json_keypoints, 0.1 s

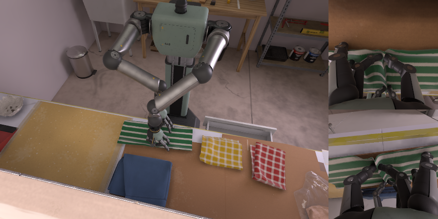R 491 -31 872, 38 3 -93, 0 100 3, 1, tips 0 -24 144, 23 89 140, 0 -6 143, -23 78 145. L 610 -25 870, 9 0 -100, 0 -100 0, 0, tips 0 9 143, 23 -84 143, 0 -9 143, -23 -80 144. Base. Camera 1174 148 1979, -59 -13 -79, -21 98 1
{"right": {"points": [445.7, -34.2, 982.7, 491.0, -41.2, 871.3, 491.0, -20.7, 871.9], "thumb": [0.0, -24.0, 143.7], "index": [23.0, 88.7, 140.2], "middle": [0.0, -5.8, 142.6], "ring": [-23.0, 78.3, 144.8]}, "left": {"points": [599.6, -25.4, 989.5, 610.0, -35.1, 869.9, 609.9, -15.1, 870.0], "thumb": [0.0, 8.8, 142.5], "index": [23.0, -83.6, 142.7], "middle": [0.0, -8.6, 142.8], "ring": [-23.0, -79.5, 143.7]}, "base": [0.0, 0.0, 0.000]}

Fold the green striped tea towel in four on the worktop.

{"right": {"points": [445.3, -34.1, 978.8, 489.9, -40.2, 867.1, 490.0, -20.2, 867.8], "thumb": [0.0, -2.3, 135.6], "index": [23.0, 86.9, 141.3], "middle": [0.0, -30.6, 124.4], "ring": [-23.0, 77.2, 145.2]}, "left": {"points": [600.4, -24.8, 988.0, 610.7, -34.8, 868.5, 610.6, -14.8, 868.5], "thumb": [0.0, -9.8, 132.0], "index": [23.0, -78.6, 145.1], "middle": [0.0, 17.2, 128.1], "ring": [-23.0, -77.6, 144.5]}, "base": [-0.1, 0.0, 0.000]}
